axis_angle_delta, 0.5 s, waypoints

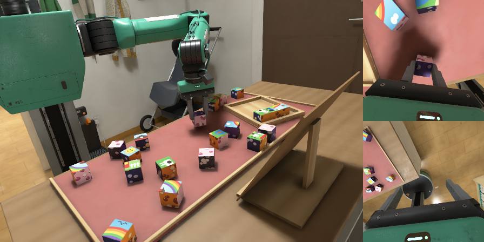R 515 -199 330, 0 0 -100, 0 -100 0, 110. L 404 449 60, 0 1 -100, -26 -97 -1, 39. Base. Camera 1077 73 385, -83 38 -41, 46 88 -11

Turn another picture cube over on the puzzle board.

right position: 0.0 0.0 0.0; rotation: 0.58 -0.81 0.00 0.1
left position: 0.4 0.0 4.2; rotation: -0.27 -0.96 0.00 14.6; gripper: 3.5
base: 0.0 0.0 0.0
